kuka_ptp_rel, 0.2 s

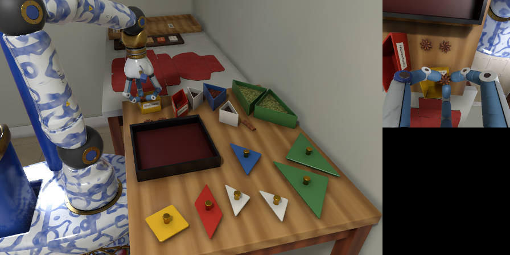R joints -32 -12 15 124 4 68 -109, 238 215 920, 0 0 -100, -91 42 0, 20, tips 0 -19 132, 15 9 132, -15 9 132. Torso joints 364. Base. Camera 208 -649 1384, 18 81 -56, 97 -23 -2

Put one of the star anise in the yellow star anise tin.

PTP_REL {A1 -0.17, A2 4.91, A3 1.15, A4 -3.28, A5 -1.27, A6 -1.56, A7 1.93}
GRIP(5.6)
